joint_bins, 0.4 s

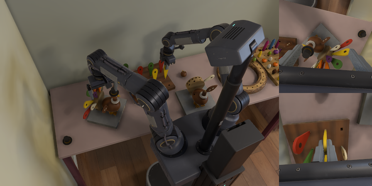R joints -18 46 -1 83 -22 59 -59, 523 -76 138, 0 0 -100, -100 1 0, 6. L joints 80 -8 58 95 -12 82 -20, 344 381 340, 0 0 -100, 0 100 0, 110. Torso joints 526. Base. Camera -413 538 1318, 55 -25 -79, -42 -91 0

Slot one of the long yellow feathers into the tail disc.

147 86 141 145 147 136 106 0 128 128 128 128 128 128 128 255 128 128 128 128
